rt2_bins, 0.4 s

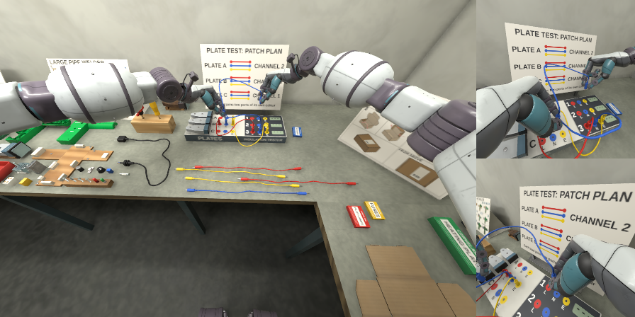R 936 -83 941, -24 50 -83, 93 35 -6, 0, tips 22 43 153, 25 69 155, 9 56 78. L 823 99 941, -4 -62 -79, -100 5 2, 0, tips 22 -45 153, 25 -71 155, 9 -56 79. Base. Camera 223 3 1351, 63 3 -78, 4 -100 0

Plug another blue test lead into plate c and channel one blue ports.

0 128 128 119 130 126 128 254 128 128 128 128 128 128 128 128 128 128 128 119 128 128 128 254 128 128 128 128 128 128 128 128 128 128 128 128
